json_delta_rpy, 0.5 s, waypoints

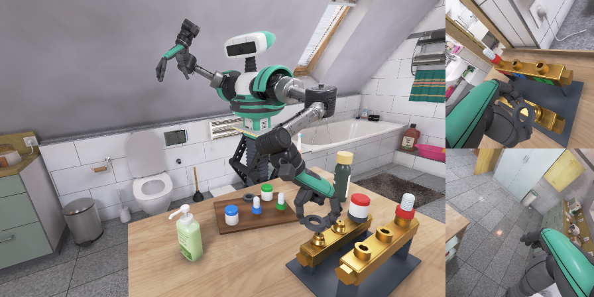R 429 32 1396, 0 0 -100, 100 0 0, 96, tips 15 -12 123, 21 106 124, 4 106 125, -13 107 122, -28 104 102. L 311 699 1047, 1 -1 -100, 81 -59 2, 40, tips 16 -21 124, 23 -75 125, 6 -75 125, -10 -43 56, -22 -42 51. Base. Camera 678 972 1393, -41 -85 -34, -89 46 -7

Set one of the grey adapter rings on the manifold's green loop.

{"right": {"position": {"x": 0.3, "y": -0.3, "z": 0.0}, "rotation": {"roll": 0.0, "pitch": 0.1, "yaw": 0.0}}, "left": {"position": {"x": -2.4, "y": 15.4, "z": -7.1}, "rotation": {"roll": 0.5, "pitch": 0.2, "yaw": 10.8}, "grip": 0.26, "thumb": {"thumb_x": 1.0, "thumb_y": -18.6, "thumb_z": -4.0}, "index": {"index_x": -1.2, "index_y": 9.0, "index_z": -1.7}, "middle": {"middle_x": 0.2, "middle_y": 8.7, "middle_z": -2.1}, "ring": {"ring_x": -0.5, "ring_y": 0.5, "ring_z": 0.6}, "little": {"little_x": 0.6, "little_y": 0.6, "little_z": 0.3}}, "base": {"forward": 0.1, "left": 0.1, "turn_left": 0.0}}
